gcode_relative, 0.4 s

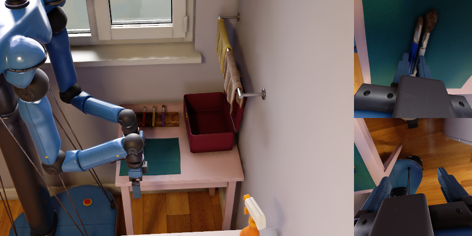R 394 -239 121, 0 0 -100, 0 -100 0, 94. L 389 18 24, 16 0 -99, 99 1 16, 18. Base. Camera 495 -1392 1468, 4 75 -66, 100 -5 0

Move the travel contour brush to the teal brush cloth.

T2 G91 G1 X0.0 Y0.0 Z0.0 A0.0 B0.0 C0.0 S25.4
